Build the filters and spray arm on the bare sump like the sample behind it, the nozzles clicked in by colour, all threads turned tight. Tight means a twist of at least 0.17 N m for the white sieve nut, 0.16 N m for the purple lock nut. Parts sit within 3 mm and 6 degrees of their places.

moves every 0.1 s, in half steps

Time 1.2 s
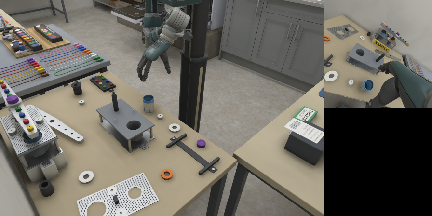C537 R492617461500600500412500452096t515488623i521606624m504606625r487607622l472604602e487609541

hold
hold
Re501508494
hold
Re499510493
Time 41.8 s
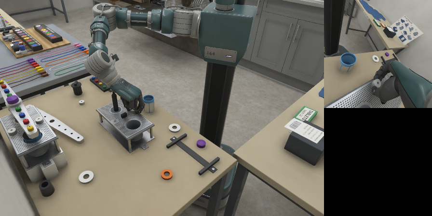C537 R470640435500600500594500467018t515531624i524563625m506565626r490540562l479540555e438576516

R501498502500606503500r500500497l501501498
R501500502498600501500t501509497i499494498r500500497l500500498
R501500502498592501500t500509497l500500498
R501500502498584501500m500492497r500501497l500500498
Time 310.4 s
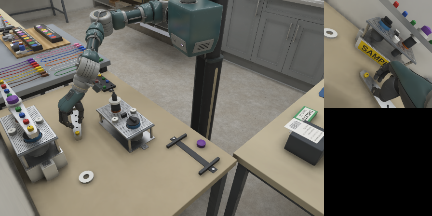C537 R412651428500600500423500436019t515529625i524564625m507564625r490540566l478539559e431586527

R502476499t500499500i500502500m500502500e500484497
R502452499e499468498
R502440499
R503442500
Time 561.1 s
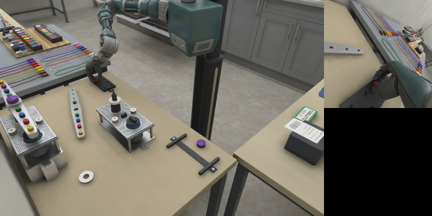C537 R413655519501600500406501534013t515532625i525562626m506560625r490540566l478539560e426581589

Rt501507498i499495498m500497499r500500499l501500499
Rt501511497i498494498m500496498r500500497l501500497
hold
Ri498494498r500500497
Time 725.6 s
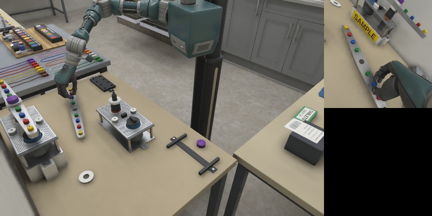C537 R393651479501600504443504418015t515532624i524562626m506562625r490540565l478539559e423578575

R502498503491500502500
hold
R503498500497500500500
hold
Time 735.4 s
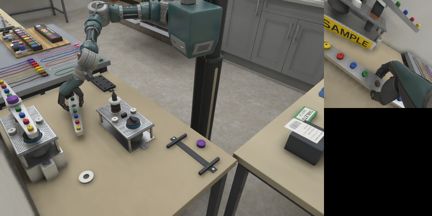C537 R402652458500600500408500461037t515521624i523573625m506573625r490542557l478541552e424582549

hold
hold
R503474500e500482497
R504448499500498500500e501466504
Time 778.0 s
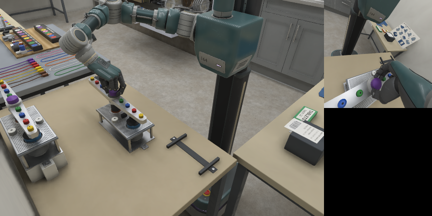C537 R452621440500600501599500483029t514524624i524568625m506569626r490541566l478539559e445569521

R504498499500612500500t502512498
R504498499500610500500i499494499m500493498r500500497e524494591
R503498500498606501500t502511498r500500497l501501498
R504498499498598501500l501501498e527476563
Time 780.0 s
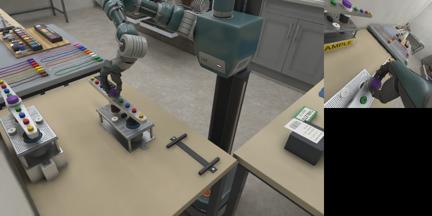C537 R453621439500600500422500563026t516526624i524568626m506568625r490543556l478542551e452548498

R503498500501606502500e531468439
R503498500500570500500
R503496500500530500500
hold
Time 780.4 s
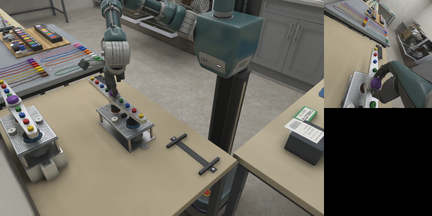C537 R452621439500600500464500593027t516526624i524567626m506568625r490543556l478542551e456544491

hold
R503492500500488500500t500509498i499495499m500495499
R503486500500472500500t500503499i500498499m500498499e505486509
R503480500500436500500t500499500i500501500m500501500e504478527
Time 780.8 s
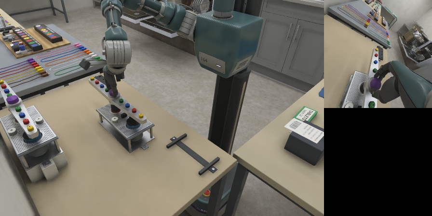C537 R452620439500600500456500590027t516525624i524567626m506568626r490543556l478542551e457543491

R506480501500404500500t500499500e500478548
R506488501499388498500t500498500i500502500m500502500e494488569
R503496500499384498500t500497500i500503500m500503500e489498586
R503500500500384500500t499494500i500507500m500506500r500498503l500499501
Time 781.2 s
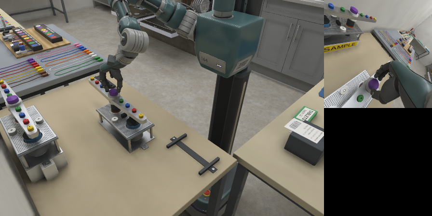C537 R453618439500600500407500536031t516523624i524569625m506570626r490543556l478542551e456540504

R504500502500384500500m500505500r500498506l501498505e486524611
R506500501499384498500r500499505l500498504
R504500502499384498500r500500503l501498506e491552627
R503500500497392500500r500500502
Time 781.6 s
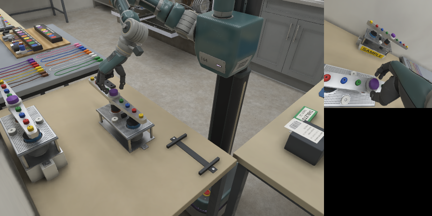C537 R453618440500600501411501455041t515519624i524575626m506575626r490541561l478540556e453547528

R502500499497398500500r500500502l501500504
R502500499499406498500r500500502l500500502e507548573
R500498500499414498500r500500502
R502498499499420498500r500500502e499546537
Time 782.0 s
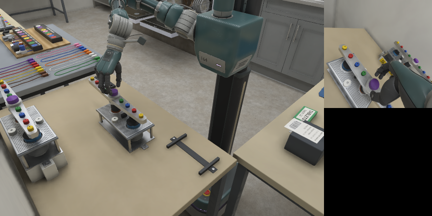C537 R453618440500600500459500409042t515518624i524575626m506575626r490541564l479539559e454556543

R502500499499420498500r500500502e491556520
R500500500499418498500
R500500500497416500500
R503500500497410500500
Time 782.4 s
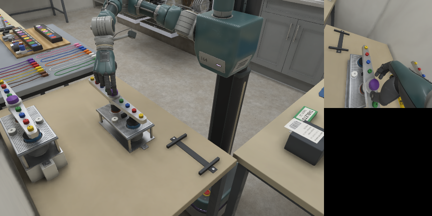C537 R452618440500600500515500401042t515518624i524575626m506575626r490541566l479539559e452565544

R503500500500406500500
R502498499500398500500e476510435
R502498499500390500500
R503498498499384498500e477506403
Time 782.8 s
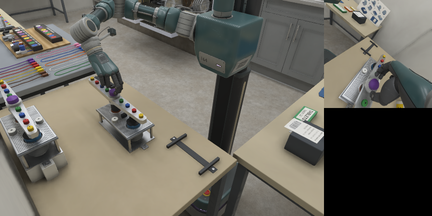C537 R452618440500600501576500436042t515518624i524575626m506575626r490541566l479539559e447568532

R503500498499384498500
R504500499500384500500e489500393
R503500500500382500500
R503506500501398502500e502498416
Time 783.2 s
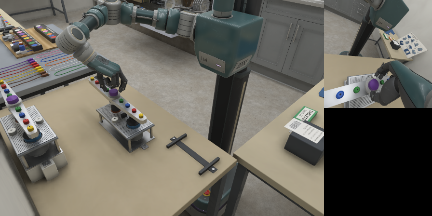C537 R452618439501600500599499513042t515518624i524575626m506575626r490541566l479539559e445569511

R503518500501428502500
R501520502501458502500
R501512502501482502500
hold
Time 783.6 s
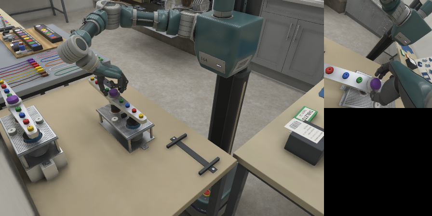C537 R452621439501600500588499547042t515518624i524575626m506575626r490541566l479539559e445570503

hold
hold
hold
R503498500500502500500t500505500i500495500m500495500
R503498500500504500500t500510500
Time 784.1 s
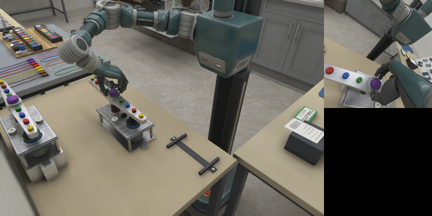C537 R452621439500600501588499547037t515520624i524573626m506573626r490541566l479539559e445569503

R503498500500510500500t500505500i500494500m500495500
R503500500500520500500t500504500i500494500m500494500
R503500500498554501500t500501500i500499500m500499500e497500541
R503500500500588503500t501505499i499498499m500498499r500500499l500500499
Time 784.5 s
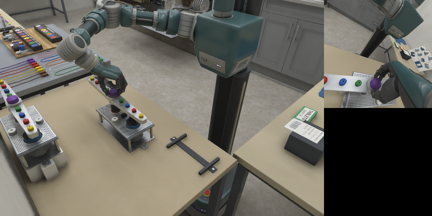C537 R452621439500600500598500521030t515524625i524569626m506569626r490541566l479539559e444570507

R502498503501608502500t501511497i499496498m500497498r500500497l501500497e501500591
R504500502500612500500t502513497i499494499m500495498
R504500499500612500500t502511497m500494498r500500497e514496604
R504498499498610501500t502511498m500493498r500500497l501501497
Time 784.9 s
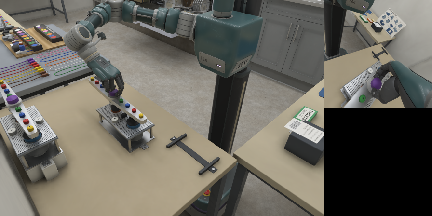C537 R452621440500600501584500446027t514526624i524568625m506569625r490541562l479539556e446569526

R504498499498610501500i499495499
R506500501498606501500r500500497e526490581
R504500499500598500500t502512497r500500497l500500498e526476561
R504500499500588500500t502510498m500494499l500500498
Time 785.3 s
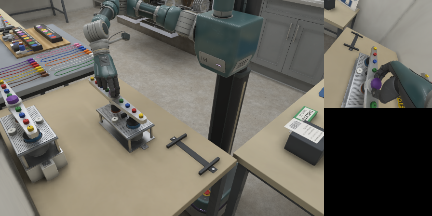C537 R452621440500600500527500404027t514526624i524567625m506568625r490541559l479540553e450566542

R504500499500582500500t503511497m500494498r500501497e518474529
R504500499500580500500t502508498i499497499m500496498l500501499
R506500501501580502500t503510498i499496499m500495498l500501499e502498503
R506500501501584502500t503511497m500494498r499501499e490524490
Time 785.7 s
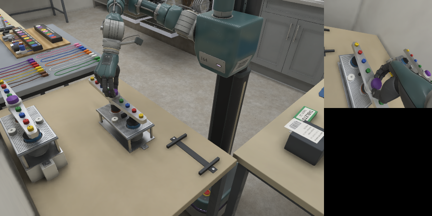C537 R453621440500600500478500403027t514526624i523568625m506569625r490541557l479541552e453562545

R503500500503590500500t503512497i499495499l500501499
R503500500503598500500r499501499
R504500499501604502500m500493498r500501499
R504500499501610502500
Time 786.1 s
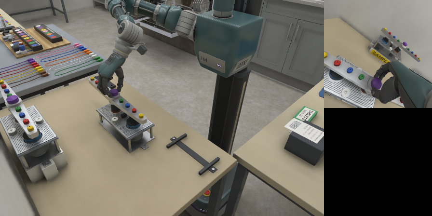C537 R453621439500600499416500446027t515527624i524568625m506569625r490542556l478542551e449561535

R502500499503612500500e487464385
R502498499503612500500
R503498500504612502500e503476385
R503500500504612502500e515464391
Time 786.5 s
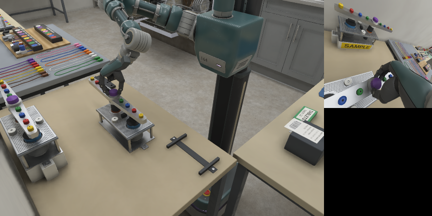C537 R453621439500600498401500512027t515526624i523568625m506568625r490543556l478542551e448555512

R503498500504614499500e528450401
R503498500503614500500e531454414
R503498500503612500500t501507499i500496499m500496499e531464429
R503498500501600502500t501509498m500495498e528472445
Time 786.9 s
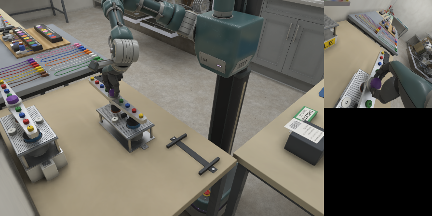C537 R453621439500600500447500585027t515526624i524568625m506568625r490543556l478542551e454546494

R503498500501562502500t501510498i500495499
Rt502509498i499496499
R503498500t502508498i499497499m500496499
R503498500500500500500
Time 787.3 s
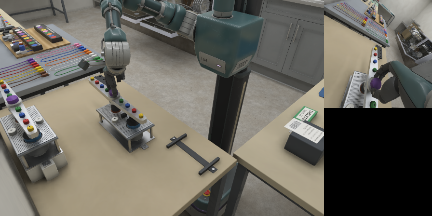C537 R452621439500600500463500593027t515526624i524568625m506568625r490543556l478542551e456544490

R503496500500498500500t501506499i499498499m500497499
R503490500500488500500t500502500i500499500m500499500
R503484500500470500500t500499500i500501500m500501500
R503482500499434498500t500499500e504480530
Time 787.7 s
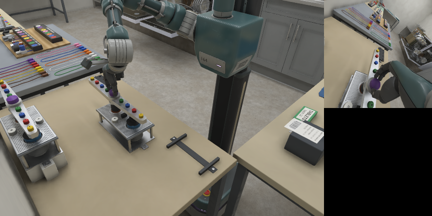C537 R452620439500600500450500587030t515524624i524569625m506570626r490543556l478542551e456543492

R504484502499402498500t500498500i500502500m500502500e501478550
R504490502500386500500t500498500i500503500m500503500e495486568
R503496500500384500500t500495500i500506500m500505500r500500503l500500502e489500583
R504500499499384498500t500495500m500504500r500499504l500499503
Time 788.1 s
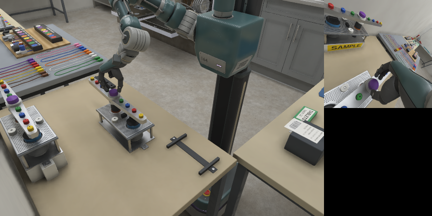C537 R453618439500600500403500524037t515521624i524573625m506573625r490542557l478542552e456540505

R506500501499384498500m500503500r500498507l501498506e486526614
R504500502497384500500
R503500500497386500500r500500504l500500503e495550622
R503500500499392498500r500500502l500500502
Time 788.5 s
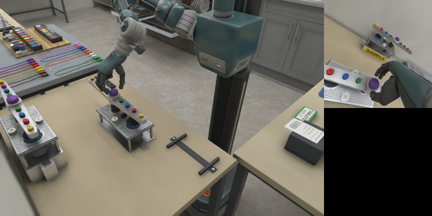C537 R453618440500600500416500445042t515519624i524575625m506575625r490541563l478540557e453547529

R503498500500400500500r500500502l500500502
R503500500497408500500l501499502
R502500499497414500500r500500502l500500501e506540552
R499500498499418498500r500499501l500500501e499544534
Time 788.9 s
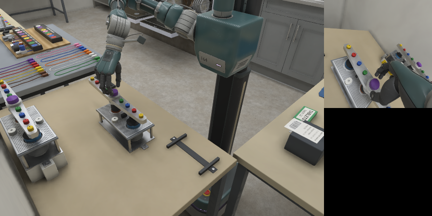C537 R453618440499600500467500406042t515518624i524575625m506575625r490541566l479539559e454557544

R499498498499420498500e492552519
R500500500499418498500
R501500502499416498500
R503500500500410500500
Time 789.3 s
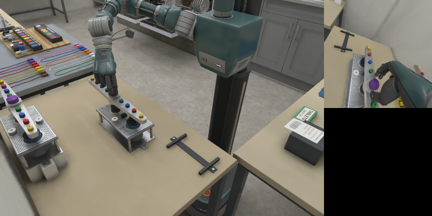C537 R452618440501600500525500403042t515518624i524575625m506575625r490540566l478539560e452565544

R502500499498406501500
R503498498497398500500e475514433
R502498499499390498500
R503498498500384500500e477504401
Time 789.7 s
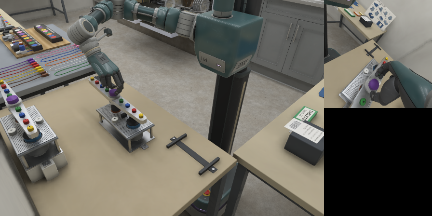C537 R452618440500600500584500445042t515518624i524575625m506575625r490540566l478539560e447568531

R504500499500382500500
R504500499500382500500e491498392
R503500500500384500500
R502506499501402502500e502498416
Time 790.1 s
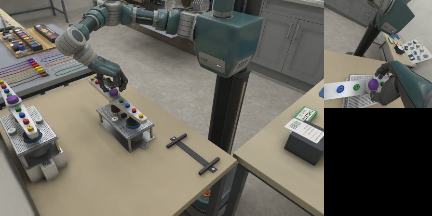C537 R452618439501600499599499515042t515518624i524575625m506575625r490540566l478539560e445569510

R503518500501430502500
R501520502501460502500
hold
hold
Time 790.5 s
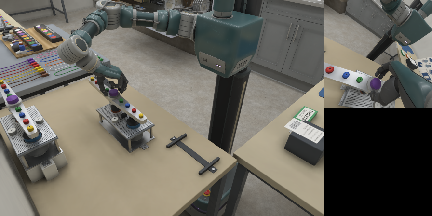C537 R452621439501600500588499547042t515518624i524575625m506575625r490540566l478539560e445570503

hold
Rt500501500m500499500
Rt500505500i500495500m500495500
R503500500500504500500i500490500
R503500500500510500500t500505500i500496500m500495500
R503500500500522500500t500504500i500496500m500495500
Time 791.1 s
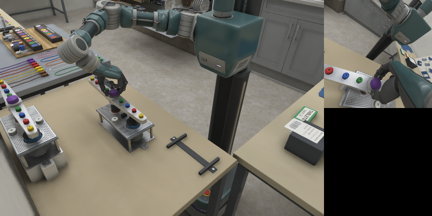C537 R452621439501600500590499545031t515523624i524568625m506570625r490540566l478539560e445570503

R503500500500554503500t500504500i499500500m500495500e497498538
R503500500501588502500t500504500m500499500
R502498503500608500500i499498499m500499499e500500590
R502498503500612500500t502508498i500495499m500496498r500501498l501500498
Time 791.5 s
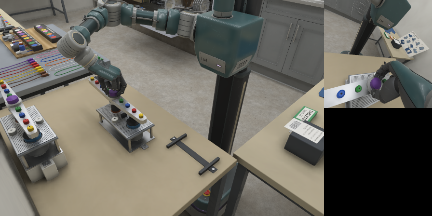C537 R452621439500600501600500492029t514525625i523569625m506569626r490540566l478539560e444570516

R504498502498612501500t503512497i500493499m500493498r500500497
R504498499498612501500m500492497l501500497e519498597
R504498499500610500500t502512497i499493499m499491497r500500497
R504498499500606500500r500500497l500500498e527484578
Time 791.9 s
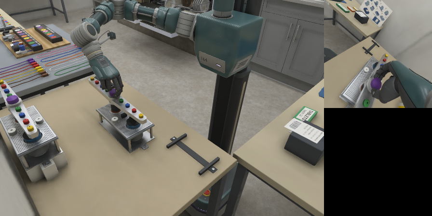C537 R452621440500600501565500424026t515526624i524567625m506568625r490540563l479539557e448569535

R504498499498598501500r500500497l500500498e526476558
R504498499500588503500r500500497l500500498
R503498500500582500500
R503498500500580500500m500493498r500501497l500501498
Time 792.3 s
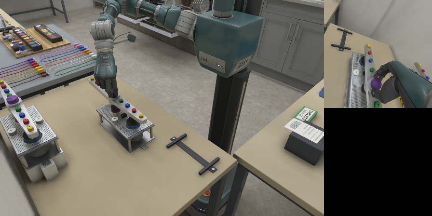C537 R452621440500600500505500400026t515526624i524567625m506568625r490540559l479540554e452564545

R506500501501580502500e502494503
R506500501501584502500e491514489
R503500500501590502500r499501499l500501498
R503500500501596502500
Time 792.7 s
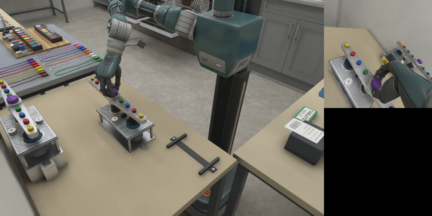C537 R453621440500600499449500414026t514526624i524567626m506568626r490541557l479541552e451564543

R504498499503604500500
R504498499503610500500t502512497r500501499
R503498500501612502500
R503498500501612502500e496470383
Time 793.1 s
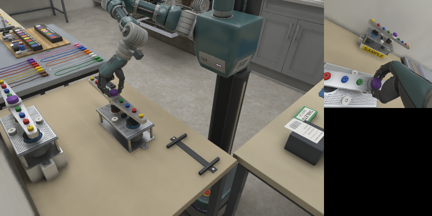C537 R453621439500600499404500473026t515526624i524567626m506568626r490542556l478541551e448558523

R503498500503612500500
R504498499503612500500e516462392
R503498500503612500500e528448404
R503496500501612502500e532452415
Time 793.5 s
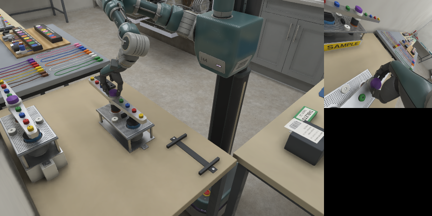C537 R453621439500600500413500550026t516526624i524567626m506568625r490542556l478541551e451550502

R503498500501610502500e531462429
R503496500501600502500e528472445
R503496500500562500500
R503496500500524500500
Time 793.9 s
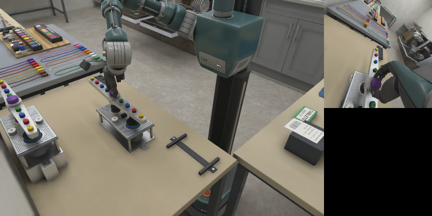C537 R452622439499600500462499593026t515526624i524567626m506567626r490542556l478541551e456544490

hold
hold
R503490500500488500500t500509498i499496499m500496499r500501500
R503484500500472500500t500503500i500499500m500499500r500501500e504486512
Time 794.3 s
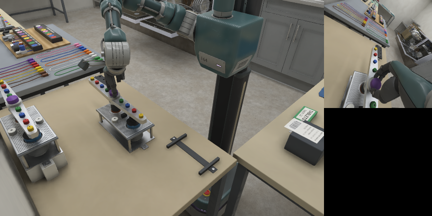C537 R452621439500600501461499592026t516526624i524567626m506567626r490542556l478541551e456544491

R503480500499436498500t500499500i500501500m500501500r500499500e505478529
R506482501499404498500t500499500i500501500m500501500r500499500e501478550
R506488501499386498500t500498500i500502500m500502500e494488569
R503496500500382500500t500495500i500505500m500505500r500500502l500499501e488500584
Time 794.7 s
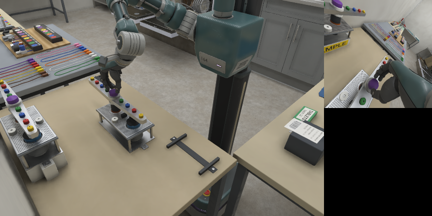C537 R453618439500600500416500554029t516524624i524568626m506569626r490542556l478541551e456540500

R503500500500382500500t499494500i500508500m500507500r500500504l500499503
R503502500499384498500i500506500r500499503e484526612
R504500499499384498500r500499506l501499505
R504500502499384498500t500499500e494550627
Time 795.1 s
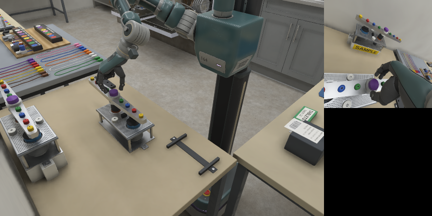C537 R453618439500600500404501474042t515519624i524575626m506575626r490541561l478540555e453544522

R504500502497390500500i499500500r500500504l500500503
R503500500497398500500r500500502l500500502
R503500500499406498500r500500502l500500502e507548573
R502500499499414498500
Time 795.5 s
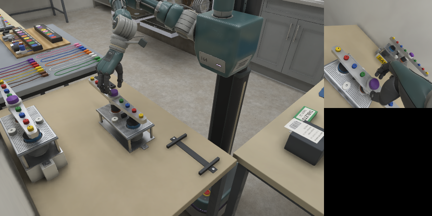C537 R453618440500600501447500415042t515518624i523575626m506576626r490540565l478540558e454555541

R500498497499418498500e498546532
R500500500499418498500e488564520
R500500500499416498500e482574507
R500500500497416500500e480570488
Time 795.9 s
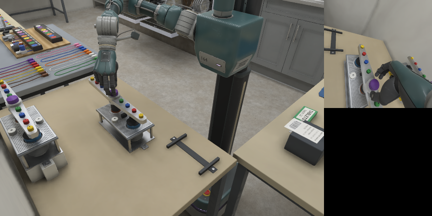C537 R453618440500600501503501400042t515518624i523575626m506576626r490540566l478540559e452566545

R502500499497410500500
R503500500500402500500
R504498499500394500500
R503498498499386498500
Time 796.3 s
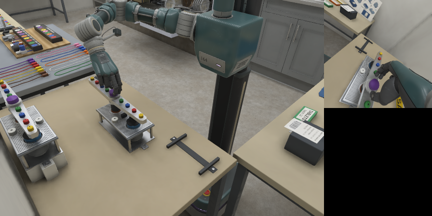C537 R452618440500600501565500424042t515518624i523575626m506576626r490540566l478540559e447573535

R502500499499382498500e477508398
R502500499500382500500
R502498499498382501500e492494394
R504498499498382501500
